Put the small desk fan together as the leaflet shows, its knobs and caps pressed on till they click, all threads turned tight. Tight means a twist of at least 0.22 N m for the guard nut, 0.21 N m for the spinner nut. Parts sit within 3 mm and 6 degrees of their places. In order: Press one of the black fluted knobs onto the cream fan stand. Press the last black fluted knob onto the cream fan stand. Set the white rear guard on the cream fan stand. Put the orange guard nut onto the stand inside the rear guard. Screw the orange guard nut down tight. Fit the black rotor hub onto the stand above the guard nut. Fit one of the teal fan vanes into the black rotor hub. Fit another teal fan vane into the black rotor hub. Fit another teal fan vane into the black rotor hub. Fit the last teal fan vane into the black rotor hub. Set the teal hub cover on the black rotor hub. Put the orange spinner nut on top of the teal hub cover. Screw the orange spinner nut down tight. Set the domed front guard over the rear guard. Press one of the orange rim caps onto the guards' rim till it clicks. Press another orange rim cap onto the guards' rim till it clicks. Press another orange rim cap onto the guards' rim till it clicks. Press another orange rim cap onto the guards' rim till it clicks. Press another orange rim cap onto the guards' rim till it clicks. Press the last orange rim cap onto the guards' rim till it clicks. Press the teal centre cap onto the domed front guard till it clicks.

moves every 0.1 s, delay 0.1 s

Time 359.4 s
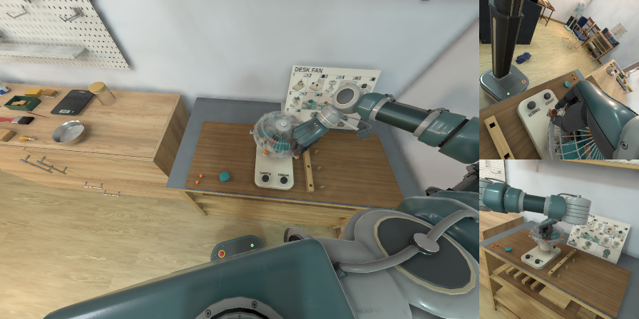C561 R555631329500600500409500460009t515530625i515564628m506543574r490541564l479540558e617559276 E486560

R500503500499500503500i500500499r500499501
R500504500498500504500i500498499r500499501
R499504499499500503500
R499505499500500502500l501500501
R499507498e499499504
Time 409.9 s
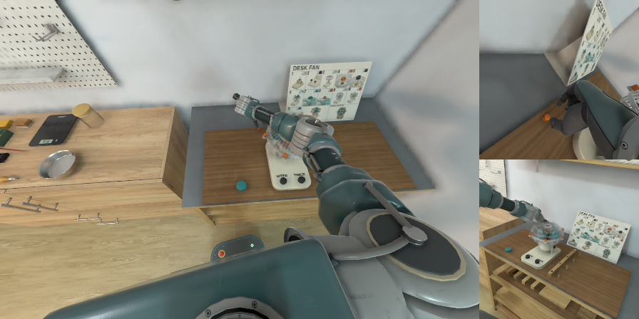C562 R526668397505600504583494556016t515525624i515568625m506544574r490540566l478539559e550595316 E486560

hold
R499500499
R498507498
R496515496
R496519496
R498518497
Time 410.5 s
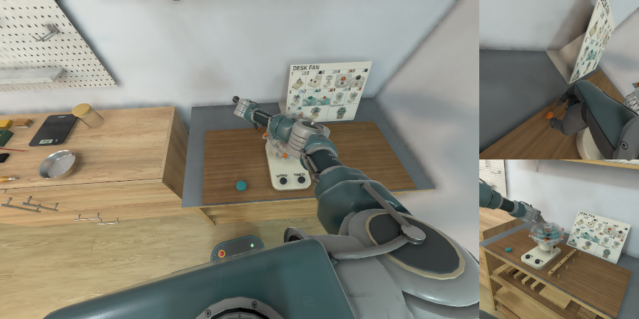C562 R525675396505600503583494556016t515525624i515568625m506544574r490540566l478539559e546597315 E486560

R499514498
R500508499
R500503499
hold
R500501498
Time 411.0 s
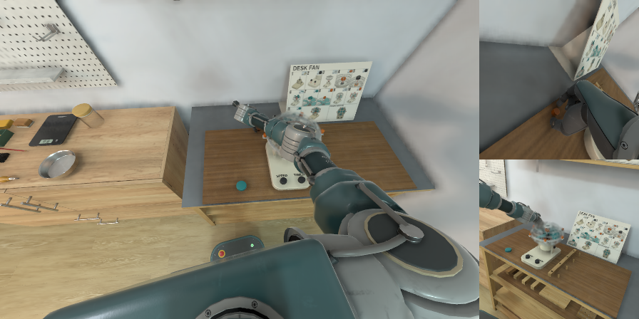C561 R525678396505600504583494556016t514525624i515568625m506544574r490540566l478539559e543598315 E486560

Rt501500500
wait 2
R499499498t500505500i500496500
R499498499e497496503
Rt500505500e497496503
Rt500505500i500496500
Rt500504500i500496500
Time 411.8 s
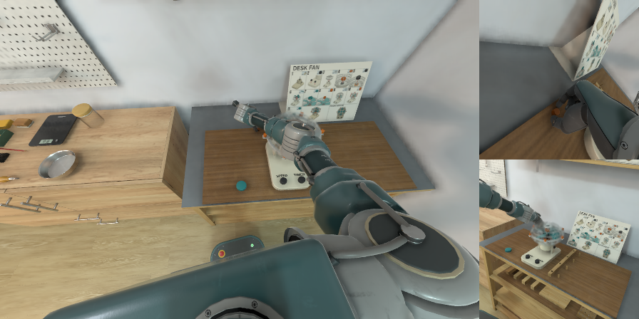C562 R525678396505600503583494556008t515531624i515564625m506544574r490540566l478539559e543597315 E486560

Rt500504500
Rt500505500i500496500
Rt500505500i500496500
Rt500502499i500498499
Rt501507497i501493497m500500498r500500499l501500499
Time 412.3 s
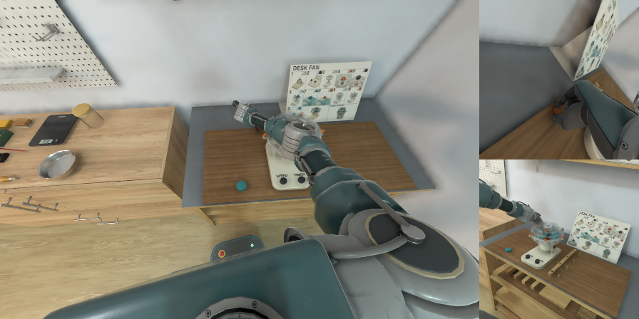C562 R525678396505600504583494556003t515534625i515561626m506544574r490540566l478539559e543597315 E486560

Rt502511496i502489496m500500497r500500497l501500497
Rt502512496i502489496
R500496498m500500497r500500497
R500492498m500500497r500500497l501500498
R500483498m500500497l501500498
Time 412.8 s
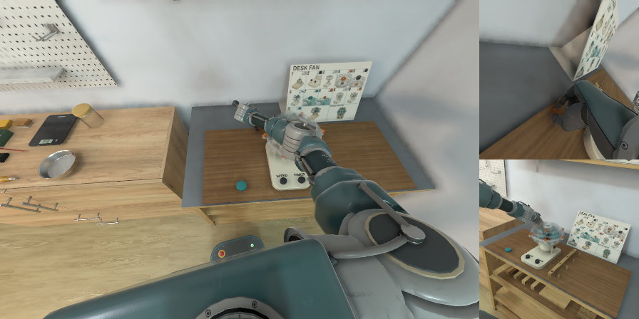C562 R525676396505600504583494556002t515535624i516560625m507544570r490540561l479539556e545597315 E486560

R499474498t501508498i501493498m500500497r500500497l500500498
R499462498t500504499i500497499m500500497r500500497l500500498
R500452498t500505499i500496499m500500497r500501498l500501498
R501447496t501507498i501494499m500500497
R504447493t501508498i501493498m500500497r499501499l500501499e523478506
